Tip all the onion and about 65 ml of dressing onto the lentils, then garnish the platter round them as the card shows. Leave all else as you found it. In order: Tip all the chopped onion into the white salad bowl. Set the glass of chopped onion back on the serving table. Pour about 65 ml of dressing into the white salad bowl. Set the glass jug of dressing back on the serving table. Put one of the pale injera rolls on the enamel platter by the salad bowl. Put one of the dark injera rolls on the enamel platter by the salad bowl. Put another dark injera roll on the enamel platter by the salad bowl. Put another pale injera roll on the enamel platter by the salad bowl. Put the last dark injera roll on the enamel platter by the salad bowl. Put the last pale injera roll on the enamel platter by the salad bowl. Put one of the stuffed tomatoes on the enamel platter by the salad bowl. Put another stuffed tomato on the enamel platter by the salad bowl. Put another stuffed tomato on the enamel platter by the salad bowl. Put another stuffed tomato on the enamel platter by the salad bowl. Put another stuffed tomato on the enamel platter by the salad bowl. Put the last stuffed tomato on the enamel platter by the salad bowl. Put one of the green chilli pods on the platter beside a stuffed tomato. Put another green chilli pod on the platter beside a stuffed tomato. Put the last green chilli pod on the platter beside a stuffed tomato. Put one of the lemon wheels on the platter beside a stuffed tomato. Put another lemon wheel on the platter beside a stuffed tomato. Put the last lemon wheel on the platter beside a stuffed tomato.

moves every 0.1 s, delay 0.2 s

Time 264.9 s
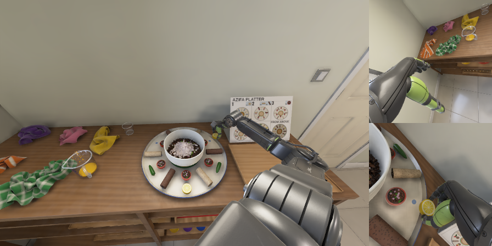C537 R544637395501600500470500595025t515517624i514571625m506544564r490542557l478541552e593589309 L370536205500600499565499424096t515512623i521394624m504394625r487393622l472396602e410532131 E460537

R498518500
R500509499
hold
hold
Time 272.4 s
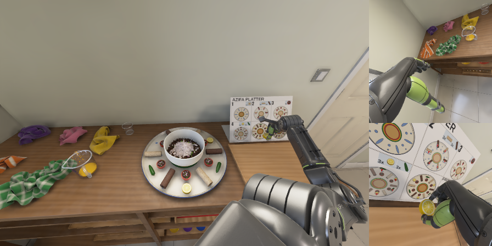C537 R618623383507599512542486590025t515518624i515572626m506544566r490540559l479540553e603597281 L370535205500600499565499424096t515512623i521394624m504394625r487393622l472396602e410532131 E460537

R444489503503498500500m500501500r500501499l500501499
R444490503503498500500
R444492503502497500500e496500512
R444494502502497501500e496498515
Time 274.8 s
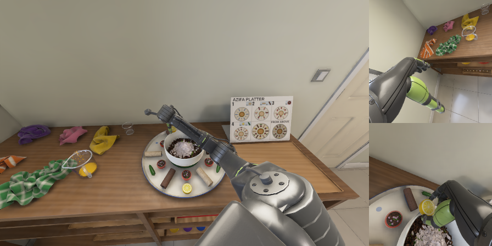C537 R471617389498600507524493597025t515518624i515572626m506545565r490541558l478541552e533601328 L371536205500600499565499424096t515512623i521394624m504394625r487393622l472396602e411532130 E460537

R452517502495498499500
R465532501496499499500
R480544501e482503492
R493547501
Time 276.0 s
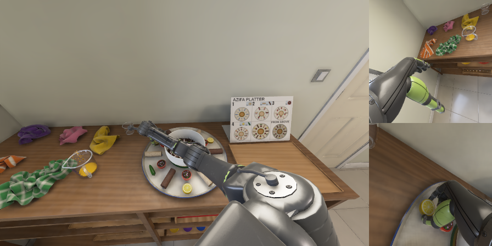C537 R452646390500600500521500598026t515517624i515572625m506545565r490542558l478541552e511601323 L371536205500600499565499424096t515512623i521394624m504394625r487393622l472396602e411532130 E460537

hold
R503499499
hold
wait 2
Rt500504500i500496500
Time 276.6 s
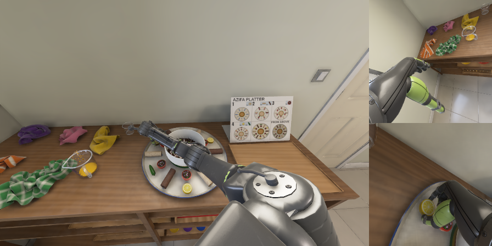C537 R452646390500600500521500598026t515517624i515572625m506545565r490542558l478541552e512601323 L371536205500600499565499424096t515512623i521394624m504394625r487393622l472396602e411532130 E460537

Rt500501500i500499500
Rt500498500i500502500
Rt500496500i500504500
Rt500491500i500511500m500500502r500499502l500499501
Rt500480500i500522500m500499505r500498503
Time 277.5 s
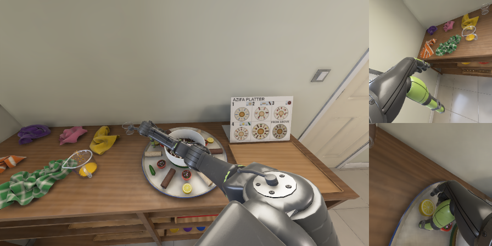C537 R452646390500600500521500598060t515496625i515598626m506544570r490539561l478540554e512601323 L371536205500600499565499424096t515512623i521394624m504394625r487393622l472396602e411532130 E460537

R502495500r500500502l500500502
R502485500m500500501r500500502
R502482500l500500501
R501489500r500501501l500500501
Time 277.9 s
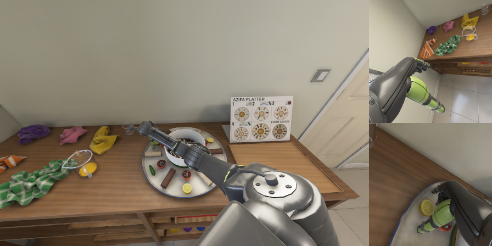C537 R452645390500600500521500598064t515493624i515600625m506543574r490539564l479538558e512601323 L371536205500600499565499424096t515512623i521394624m504394625r487393622l472396602e411532130 E460537

Rr500501501
Rr500501501l500501501
hold
hold
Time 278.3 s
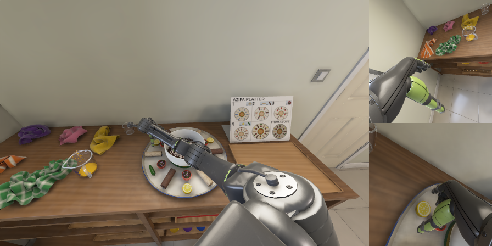C537 R452641390500600500521500598064t515493624i515600625m506544574r490540566l479539559e512600324 L371536205500600499565499424096t515512623i521394624m504394625r487393622l472396602e411532130 E460537

R509481503t501495498i501505498
R519464506501499500500
R531460511t500496499
R539467514501499500500t500498500
R542469515e532492513
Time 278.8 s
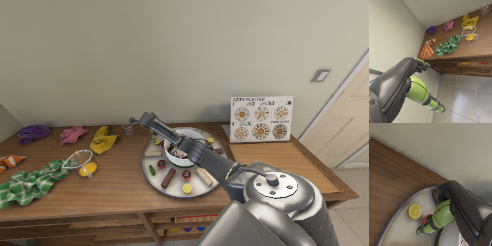C537 R459630393500600502520498598069t515488623i516601625m506544574r490540566l479539560e518599327 L371536205500600499565499424096t515512623i521394624m504394625r487393622l472396602e411532131 E460537

R542470515502500499500e532490512
R542471514502499499500
R544472513502499500500
R546474510
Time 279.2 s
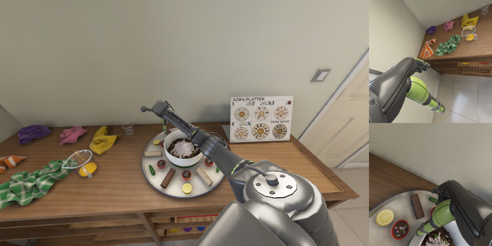C537 R479615400501600505518495598069t515488623i516601625m506544574r490540566l479539560e532595332 L371536205500600499565499424096t515512623i521394624m504394625r487393622l472396602e411532130 E460537

R548477507502499500500
R550480504502499499500
R552484501502499499500
R552487498502499499500
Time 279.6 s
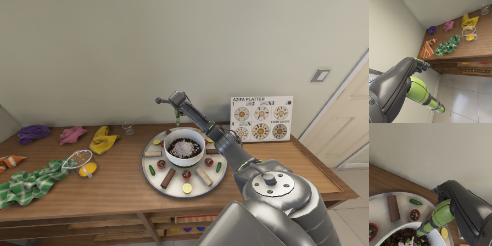C537 R500606403501600508517492598069t515488623i516601625m506544574r490540566l479539560e548593333 L371536205500600499565499424096t515512623i521394624m504394625r487393622l472396602e411532130 E460537

R552490495502499500500
R553492492502499500500
R553495490503499500500
R552497487
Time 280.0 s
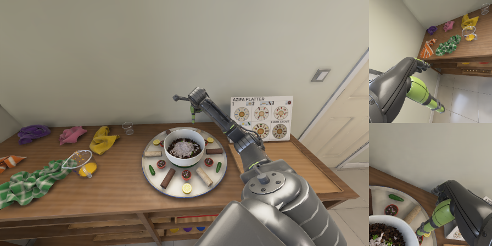C537 R522602401501599511516489598069t515488623i516601625m506544574r490540566l479539560e568591328 L370536205500600499565499424096t515512623i521394624m504394625r487393622l472396602e410532130 E460537

R550498485502499499500e544494472
R549499484502499499500e533508467
R550501482502499499500e524519464
R550502479502499499500
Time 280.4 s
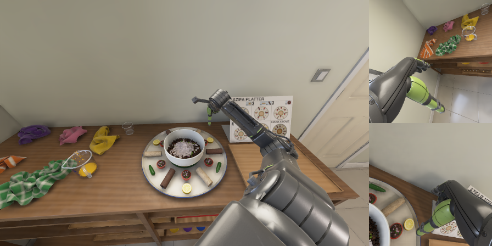C537 R540602396501599515514485598069t515488623i516601625m506544574r490540566l479539560e586590316 L370536205500600499565499424096t515512623i521394624m504394625r487393622l472396602e410532131 E460537

R549503477502500499500
R548504474502500499500
R546505471502500499500
R543506468502499499500
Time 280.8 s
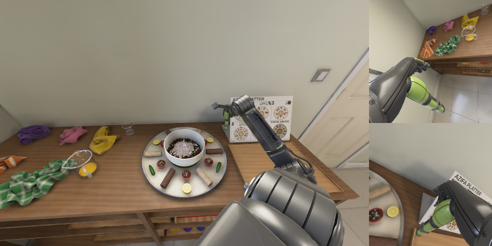C537 R564603385502598519513481597069t515488623i516601625m506544574r490540566l479539560e592600299 L370536205500600499565499424096t515512623i521394624m504394625r487393622l472396602e410532131 E460537

R540506465502499499500
R537507463e502516454
R535507462502500500500e500513453
R533507462502499500500
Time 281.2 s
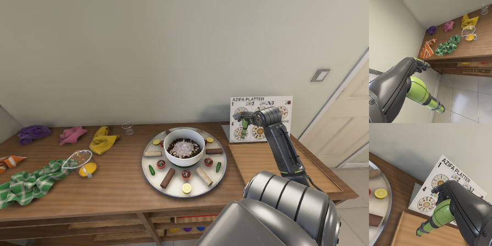C537 R579606372502598522511478597069t515488623i516601625m506544574r490540566l479539560e593609280 L370536205500600499565499424096t515512623i521394624m504394625r487393622l472396602e410532131 E460537

R530507465
R523505473501500499500
R515504483
R507503492
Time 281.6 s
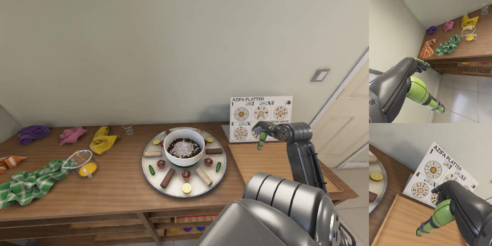C537 R592608357503597525510475596069t515488623i516601625m506544574r490540566l479539560e591614263 L370536205500600499565500424096t515512623i521394624m504394625r487393622l472396602e410532131 E460537

hold
hold
hold
hold
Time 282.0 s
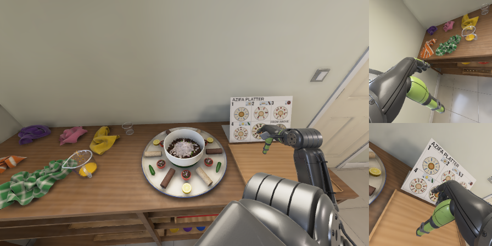C537 R594609355503597525510475596069t515488623i516601625m506544574r490540566l479539560e591614260 L370536205500600499565499424096t515512623i521394624m504394625r487393622l472396602e410532131 E460537

hold
R499500501
R497500502
hold
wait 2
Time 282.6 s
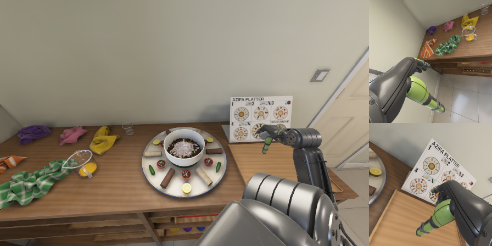C537 R593609355503597525510475596069t515488623i516601625m506544574r490540566l479539560e591614260 L370536205500600499565499424096t515512623i521394624m504394625r487393622l472396602e410532131 E460537

hold
hold
hold
hold
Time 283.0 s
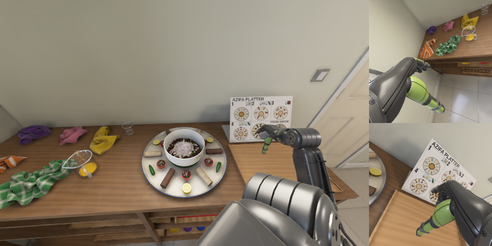C537 R593609355503597525510475596069t515488623i516601625m506544574r490540566l479539560e591614260 L370536205500600499565499424096t515512623i521394624m504394625r487393622l472396602e410532131 E460537

hold
hold
hold
hold
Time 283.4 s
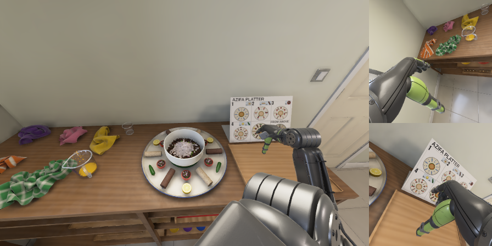C537 R593609355503597525510475596069t515488623i516601625m506544574r490540566l479539560e591614260 L370536205500600499565499424096t515512623i521394624m504394625r487393622l472396602e410532131 E460537

done
